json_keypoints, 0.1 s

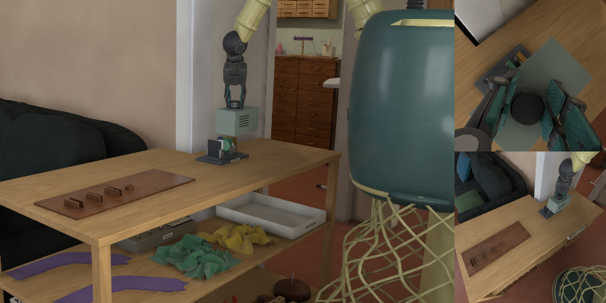R 588 -392 975, 4 -42 -91, -100 -8 -1, 37. Base. Camera 282 1478 1230, 17 -96 -23, -98 -18 3
{"arm": {"points": [584.0, -341.8, 1084.2, 616.7, -389.8, 975.4, 560.0, -394.1, 975.1]}, "base": [0.0, 0.0, 0.000]}

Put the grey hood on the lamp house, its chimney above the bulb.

{"arm": {"points": [617.4, -359.1, 1074.9, 642.8, -407.8, 966.2, 601.4, -411.0, 965.9]}, "base": [-0.1, 0.0, 0.000]}
